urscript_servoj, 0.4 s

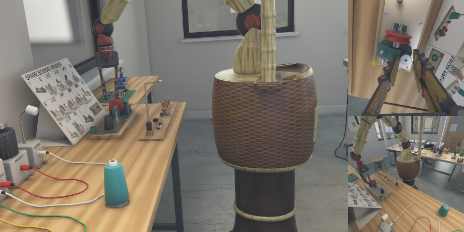R joints -1 32 15 95 -1 37 65, 634 5 112, 1 -1 -100, 90 44 0, 29. Torso joints 249. Base. Camera -77 1525 471, 27 -92 -28, -96 -26 -7
servoj([-0.0096, 0.5537, 0.2616, 1.6653, -0.0088, 0.6481, 1.1323])
rq_move(198)
set_torso([0.249])
set_base([0.000, 0.000, 0.0000])

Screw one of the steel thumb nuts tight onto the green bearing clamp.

servoj([-0.0090, 0.5682, 0.2320, 1.6842, -0.0069, 0.6443, 0.8509])
rq_move(229)
set_base([0.000, 0.000, -0.0001])
